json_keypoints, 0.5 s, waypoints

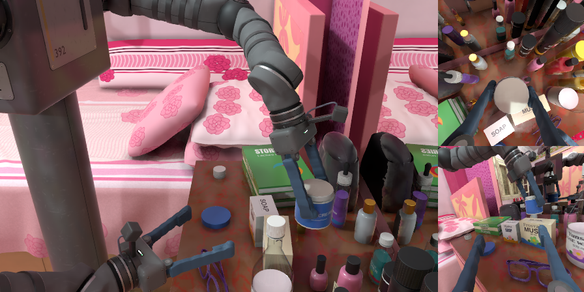R 410 -147 100, 64 76 0, 76 -64 1, 124. L 615 -76 152, 38 -15 -91, -37 -93 0, 70. Camera 566 -723 598, -19 87 -46, 98 21 -1
{"right": {"points": [332.8, -238.5, 100.0, 355.1, -100.4, 99.7, 465.2, -193.2, 100.4]}, "left": {"points": [569.8, -58.1, 261.8, 598.5, -117.8, 152.2, 631.8, -34.4, 152.2]}}

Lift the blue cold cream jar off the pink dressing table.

{"right": {"points": [332.7, -238.4, 100.1, 355.1, -100.3, 99.7, 465.1, -193.2, 100.5]}, "left": {"points": [460.1, -72.8, 294.2, 478.5, -132.2, 184.0, 521.7, -64.9, 184.0]}}
